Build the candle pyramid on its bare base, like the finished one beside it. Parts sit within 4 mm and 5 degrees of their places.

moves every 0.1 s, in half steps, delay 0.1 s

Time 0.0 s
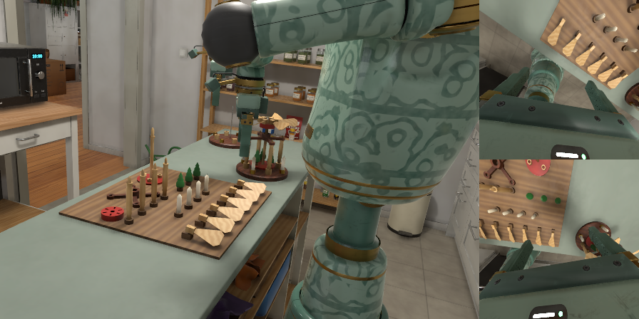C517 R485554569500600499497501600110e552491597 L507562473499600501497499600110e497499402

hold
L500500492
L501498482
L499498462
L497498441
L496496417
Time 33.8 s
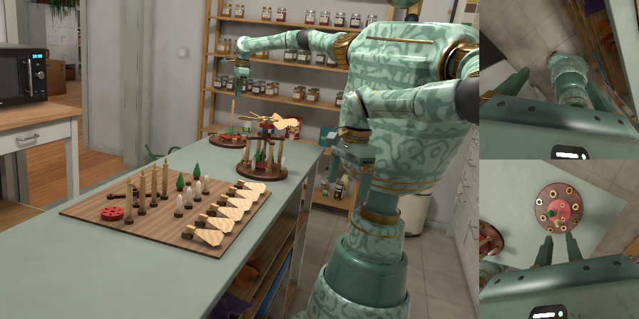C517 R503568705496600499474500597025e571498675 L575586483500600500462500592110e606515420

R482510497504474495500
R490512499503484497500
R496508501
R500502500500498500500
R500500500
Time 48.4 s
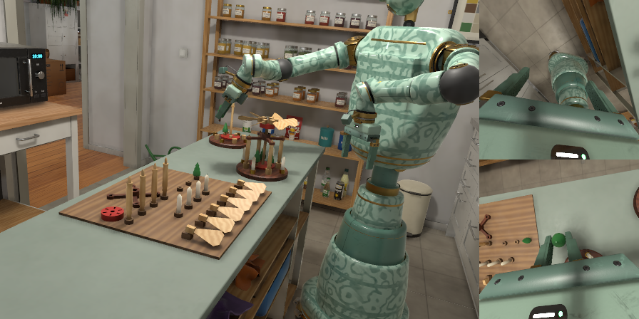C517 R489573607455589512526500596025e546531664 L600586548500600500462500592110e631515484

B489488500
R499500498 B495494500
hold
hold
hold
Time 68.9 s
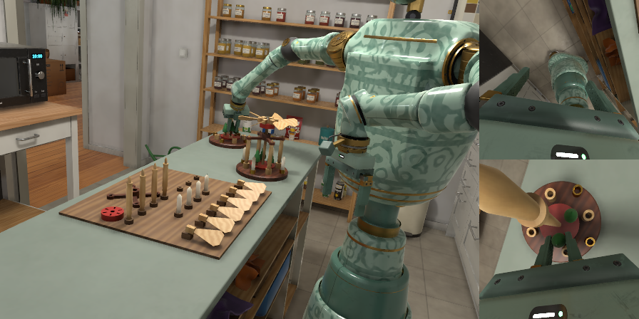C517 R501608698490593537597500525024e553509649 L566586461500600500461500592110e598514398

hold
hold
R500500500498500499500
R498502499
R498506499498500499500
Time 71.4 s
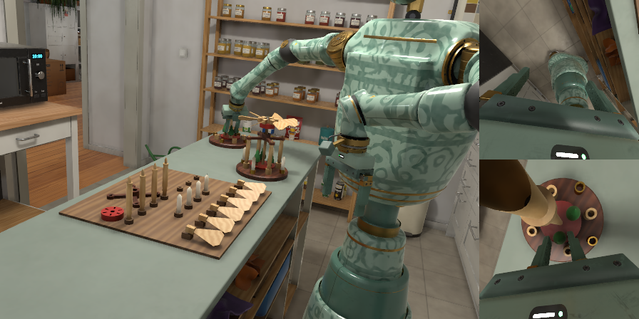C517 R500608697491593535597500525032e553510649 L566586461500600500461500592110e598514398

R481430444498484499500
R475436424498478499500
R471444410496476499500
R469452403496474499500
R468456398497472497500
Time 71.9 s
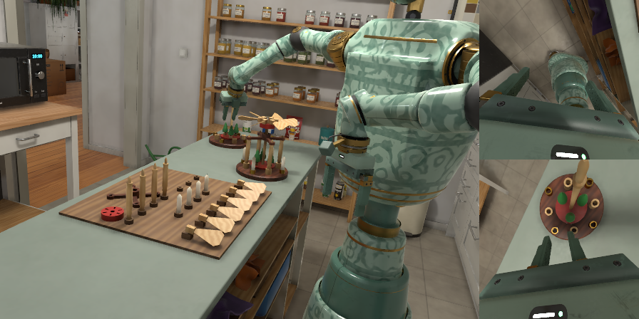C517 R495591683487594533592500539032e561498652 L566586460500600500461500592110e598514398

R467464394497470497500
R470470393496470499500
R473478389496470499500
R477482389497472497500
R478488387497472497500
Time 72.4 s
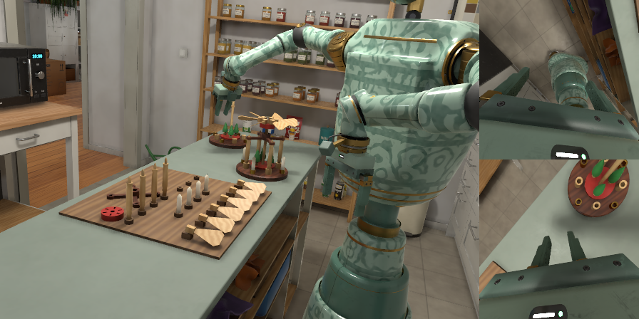C517 R487581656480594526579500561032e562496652 L566586461500600500461500592110e598514398

R479494387498472499500
R481498388498472499500
R484500387497472497497
R484502387497472497500
R484506385499472498500
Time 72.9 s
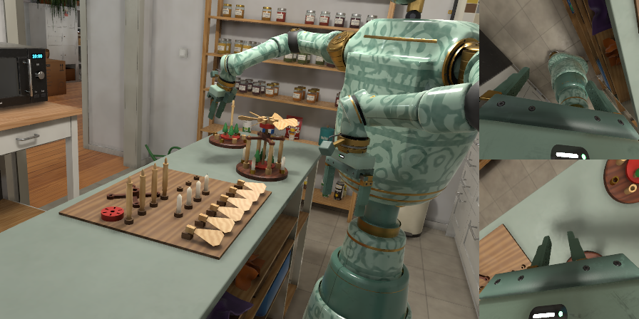C517 R482580626476595519561500579029e554502650 L566586461500600500461500592110e598514398

R486508385499472498500
R488510386499472498500
R488510386499474498500e447540461
R488512386499474498500e443534454
R488512388498472499500e445536448
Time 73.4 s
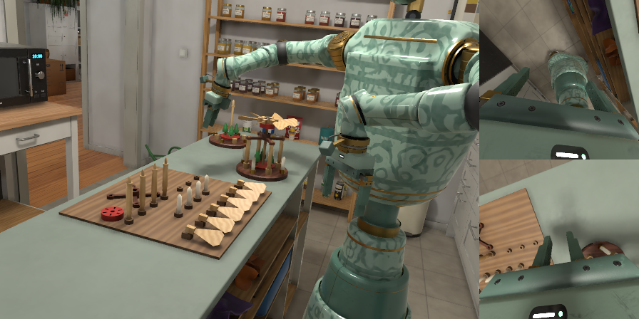C517 R479582597475596512540499592029e541514642 L566586461500600500461500592110e598514398

R490514388499472498500
R492514387499474498500
R490512386499474498500
R490514386499474498500
R490514388499472498500
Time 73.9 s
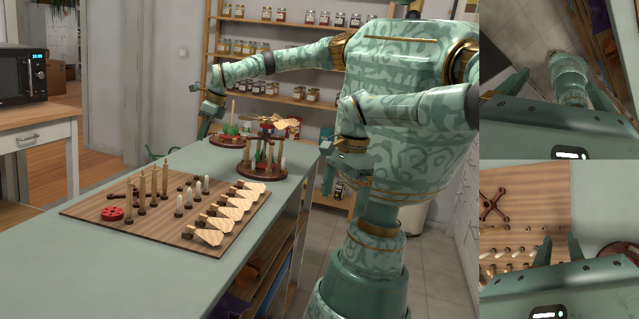C517 R476585567475597505517499599029e527523626 L566586461500600500461500592110e598514398

R490516388499472498500
R490516388498472499500
R490516388500474500500
R492518389501474498500
R490520388501472498500
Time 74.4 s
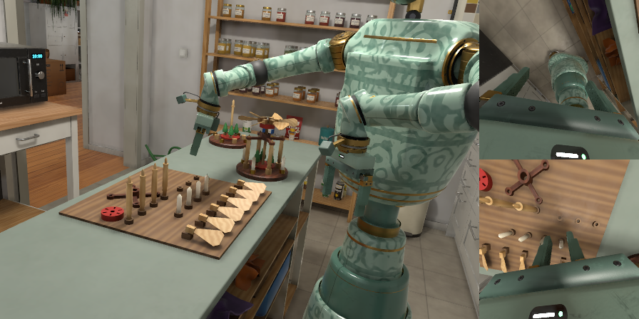C517 R473590538477597499492500600029e517531604 L566586461500600500461500592110e598514398

R490522388499472498500
R489524390499474498500
R490526393500474500500
R491530403500476500500
R493534421500480500500
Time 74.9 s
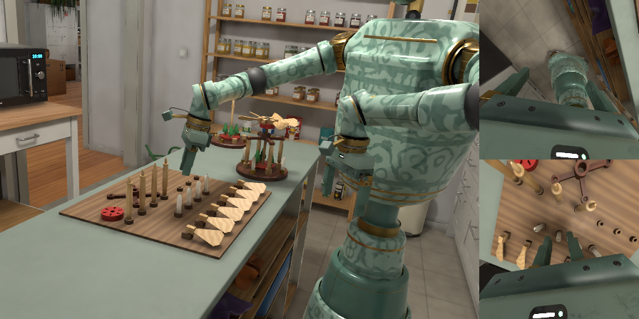C517 R470596509480598494468500595029e515536577 L566586460500600500461500592110e598514398

R494530450500486500500
R497524476
R498514493
hold
hold
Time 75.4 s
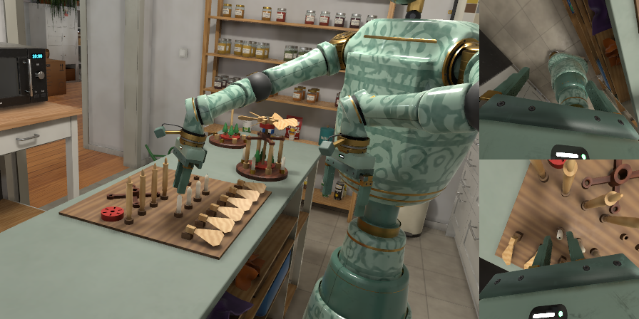C517 R469603497482598492458499591029e517537562 L566586460500600500461500592110e598514398

hold
hold
hold
R499500502
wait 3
R504508501498500499500
R506518502498498501500
R504530501498498501500
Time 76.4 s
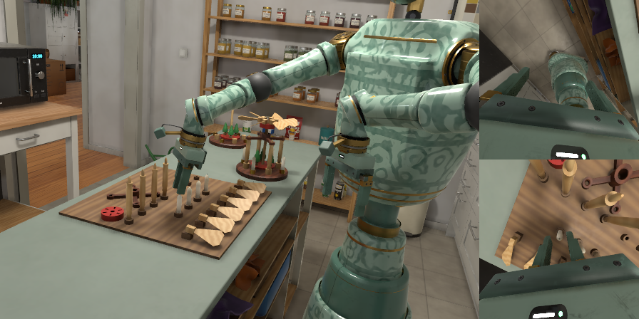C517 R469604497482598492459500591029e517538562 L566586460500600500461500592110e598514398

R502536501498500501500
R502534499
R502526501
R500514500
hold
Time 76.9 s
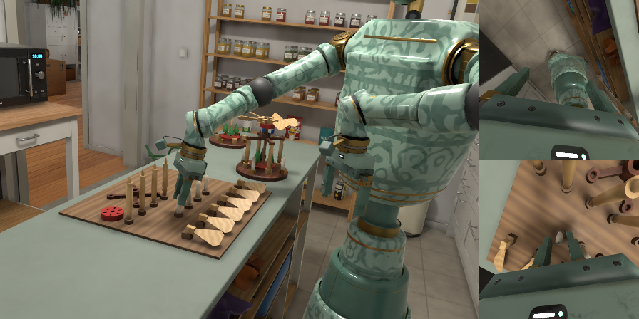C517 R470612497481598490458501591029e519541561 L566586460500600500461500592110e598514398

R500500500
hold
R502500501500500500481
hold
hold
hold
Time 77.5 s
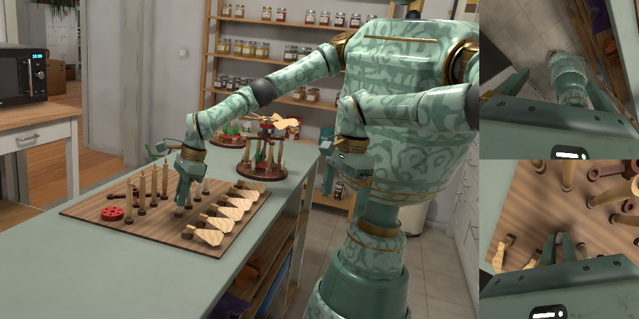C517 R470613497481598490458501591012e520542561 L566586460500600500461500592110e598514398

R500492500
R500482500
R500466500
R500454500
R500438500
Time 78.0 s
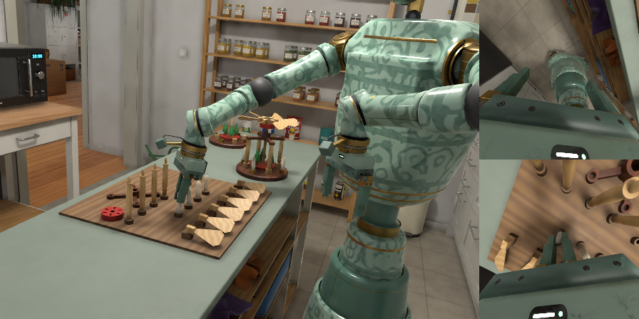C517 R470609497481598490458501591012e519541562 L566586460500600500461500592110e598514398

R502422501e480464519
R502414501
R499414502
R500428500
R500448500
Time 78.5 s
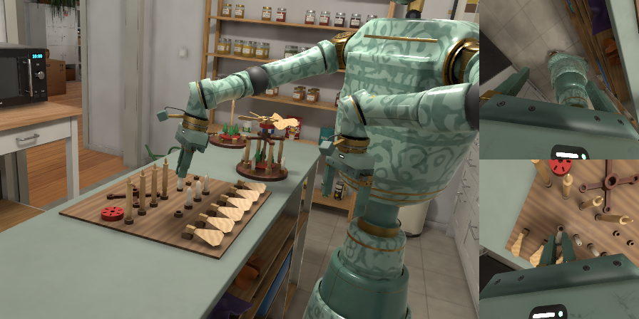C517 R470590497481598490458501591012e514533567 L566586460500600500461500592110e598514398

R502472501
R502488501
hold
hold
hold
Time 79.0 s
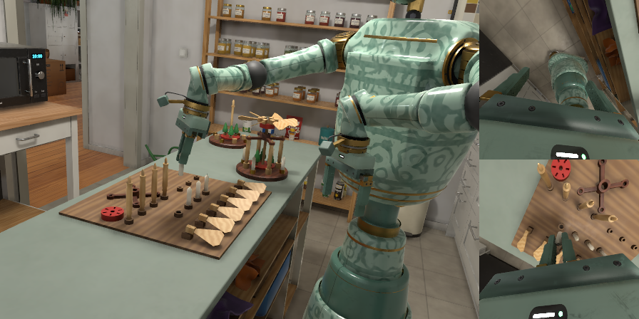C517 R470583497481598490458501591012e513529567 L566586460500600500461500592110e598514398

B499499500
B496496500
B491491500
B485485500
B480479500
B476475500
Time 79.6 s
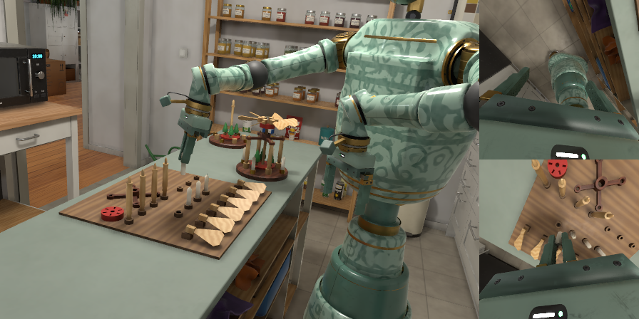C517 R471583501481598490458501591012e515529572 L568587464500600500461500592110e600514402

B472471500
B469468500
B466465500
B464462500
B462460500
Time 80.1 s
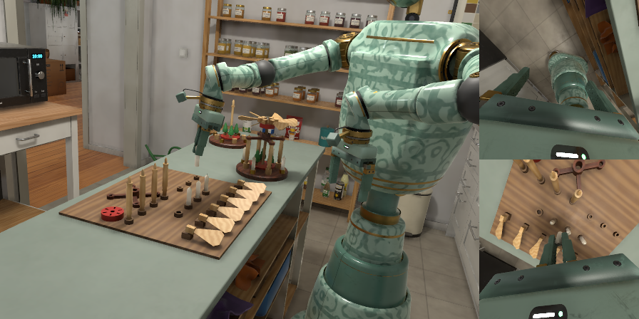C517 R479583521481598490458501591012e522529592 L576587485500600500461500592110e608514422

B461460500
B460460500
B461460500
B462461500
B464463500
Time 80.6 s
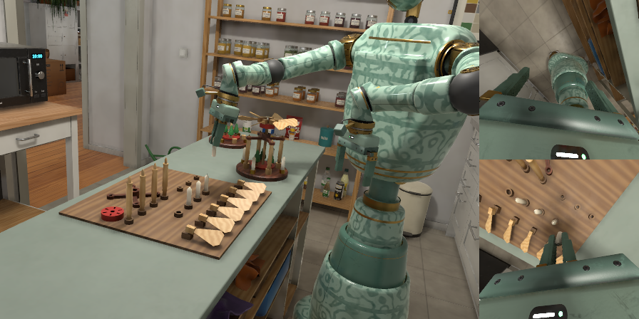C517 R490583548481598490458501591012e533529619 L586586512500600500461500592110e618514449

B467466499
B470469500
B474473500
B478477500
B482481500
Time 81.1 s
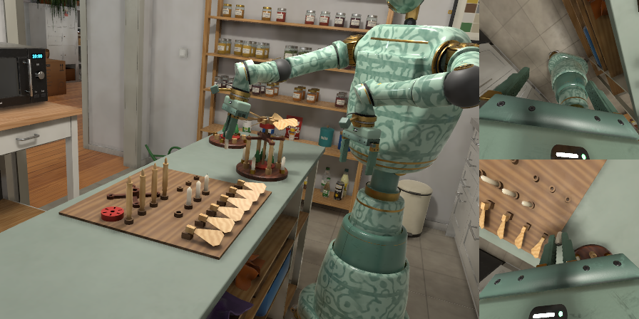C517 R498583571481598490458501591012e542529641 L595586534500600500461500592110e627514471

B487486500
B492492500
hold
hold
hold
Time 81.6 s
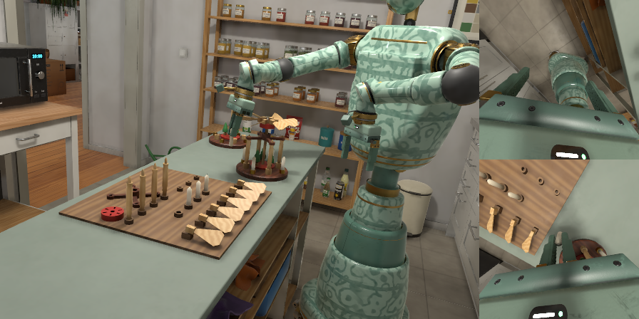C517 R502583579481598490458501591012e545529649 L598586543500600500461500592110e630514479

hold
hold
hold
hold
R498490508500502500500
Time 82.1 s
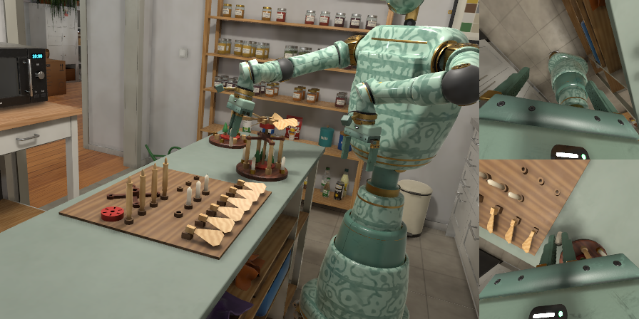C517 R501583579481598490458501591012e545529649 L598586542500600500461500592110e630514479

R492482520500506500500
R478476546500512500500
R467478567500518500500
R457484589500524500500
R452490603500528500500
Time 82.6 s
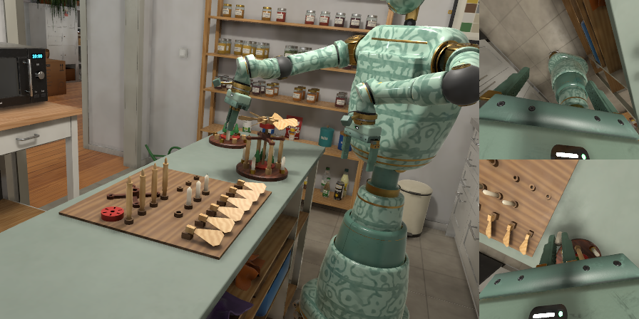C517 R497579587480598492466501594012e543527655 L598586542500600500461500592110e630514479

R455494610501528498500
R458498611501528498500
R464504612500528500500
R468506614500528500500
R470510614502528501500
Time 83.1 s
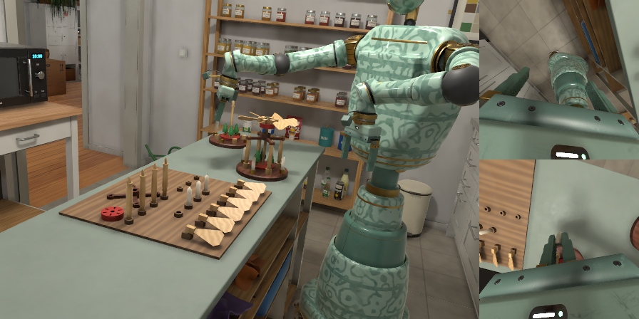C517 R486578615480598497490501599012e544526672 L598586542500600500461500592110e630514479

R472510615502528501500
R474512613502528501500
R476514614500528500500
R478516615500526500500
R480514617502526501500
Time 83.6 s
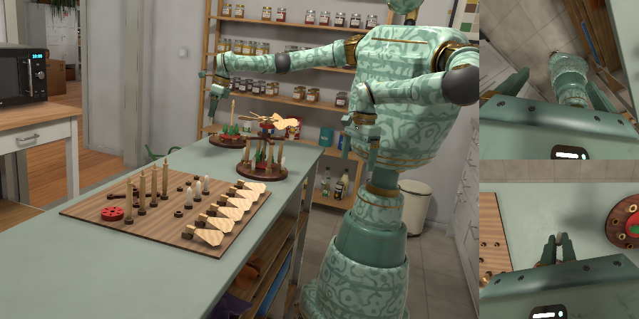C517 R478581644480598503515501599012e548526687 L598586542500600500461500592110e630514479

R484516616502528501500
R486518615502528501500
R491524614500528500500
R495526613500530500500
R503530614502530501500
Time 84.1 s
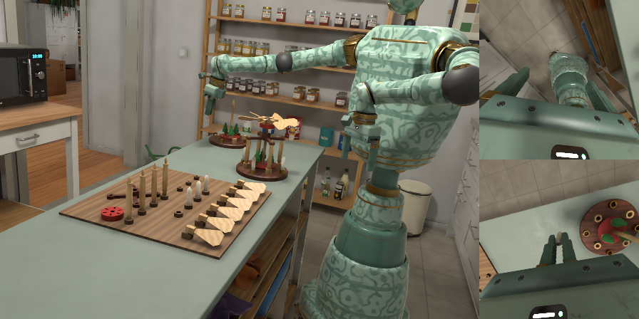C517 R474586674481598508539500592012e552525696 L598586542500600500461500592110e630514479

R510534612502530501500
R520540608499530502500
R526544602499530502500
R529548590500526500500
R525546576500522500500
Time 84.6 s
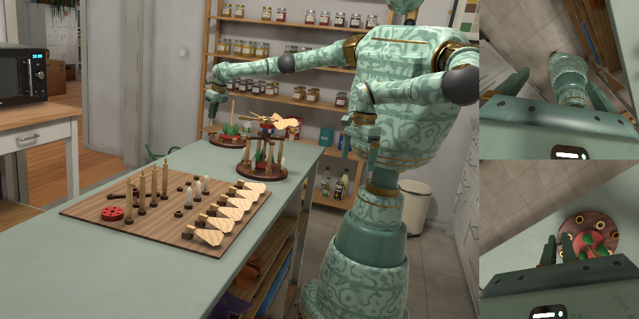C517 R477597703484598513562500578012e557527703 L598586542500600500461500592110e630514479

R517540549500514500500
R509530526502508501500
R503514509
R503504503
hold
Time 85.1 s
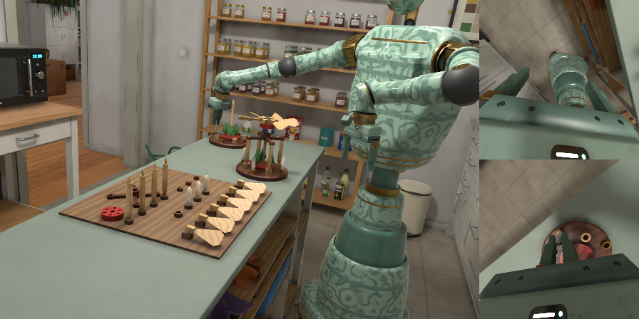C517 R481606714485598515571500570012e558530704 L598586542500600500461500592110e630514479

hold
hold
R502500499498500499500
R502504499
R504506501498500501500
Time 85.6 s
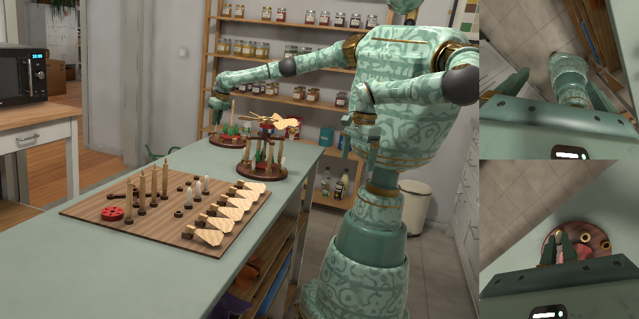C517 R482606714486598514571500570012e559530704 L598586542500600500461500592110e630514479

R502508499
R500508500
R501510498
R500510500
R500510500
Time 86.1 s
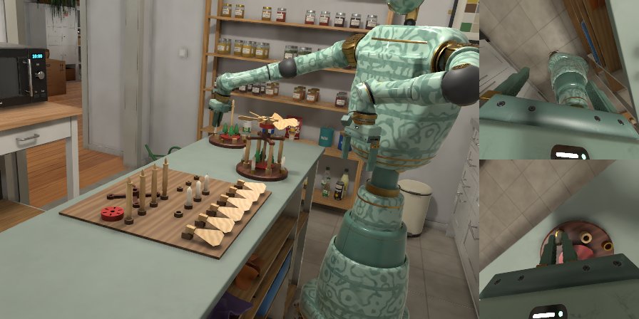C517 R482609714485598514571501570012e559531704 L598586542500600500461500592110e630514479

R500508500
R500506500
hold
hold
hold
R502500501500500500508
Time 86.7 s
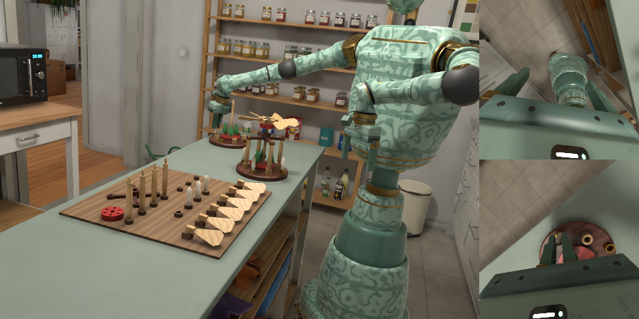C517 R482610714485598514571501570012e558532702 L598586542500600500461500592110e630514479

hold
hold
hold
R500492500
R500478500e501484511
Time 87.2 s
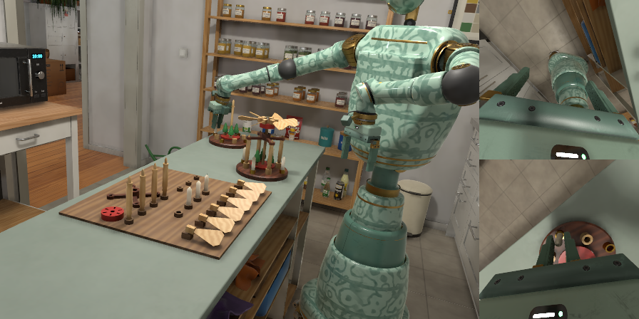C517 R482610714485598514571501570020e558532702 L598586542500600500461500592110e630514479

R500458500e504474522
R502438501e507468531
R502424501
R502416501
R502426499
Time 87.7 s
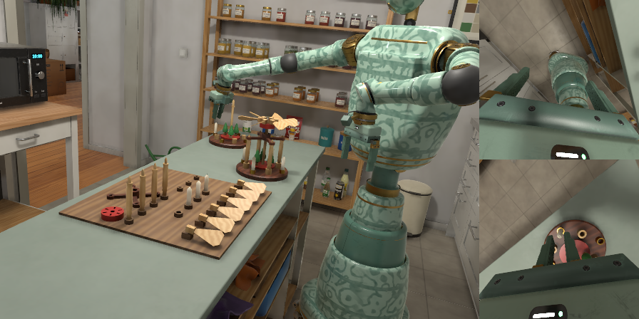C517 R482596715485598514571501570020e560526708 L598586542500600500461500592110e630514479

R501444498
R500468500
R500486500
hold
hold
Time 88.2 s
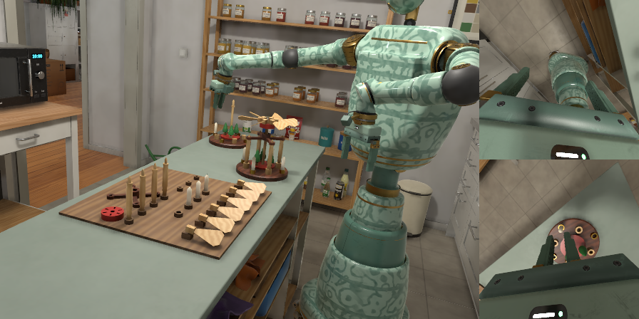C517 R482586714485598514571501570020e562521712 L598586542500600500461500592110e630514479

hold
B501501500
B504504500
B508509500
B512513500
B516517500
B520521500
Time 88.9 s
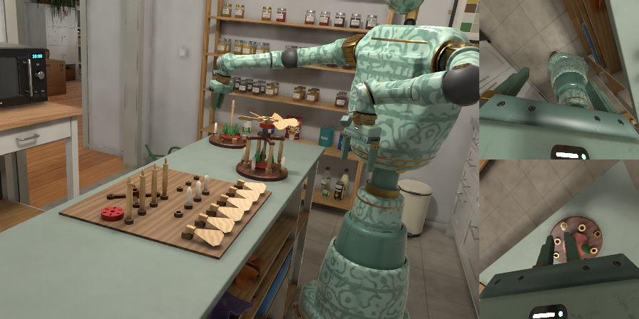C517 R480586711485598513571501570020e560521708 L597586538500600500461500592110e629514475

R500500500 B524525500
B526528499
B528530499
B529532500
B531533500
